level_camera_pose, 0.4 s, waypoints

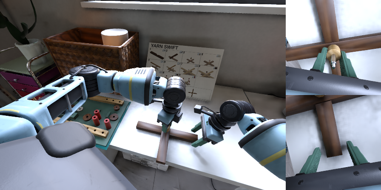R 228 487 273, -35 93 9, 27 1 96, 62. L 107 459 308, 1 100 -1, 63 0 78, 30. Base. Head 39 41. Camera 511, 0 66 75, 100 0 0
R557622318465593509527501596062 L527615327501600499563500578030 B500500500 E500500

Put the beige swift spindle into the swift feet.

R557623318465593509527500596062 L527616327500600500564500577000
